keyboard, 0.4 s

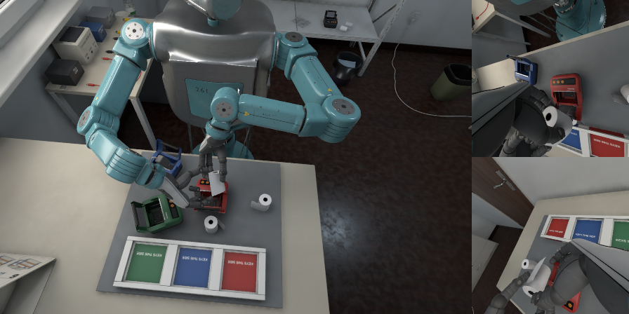R -56 637 294, 76 41 51, 17 64 -75, 45, tips 15 6 124, 15 88 125, 6 44 74. L -32 643 325, 16 63 -76, 64 -65 -40, 35, tips 15 -19 124, 21 -69 125, 4 -69 125. Base. Camera 830, 3 85 52, 100 -4 0

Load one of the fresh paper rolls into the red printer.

R> d9 f5 w6 x12 thumb 0 5 0 index 0 -7 0 L> x15
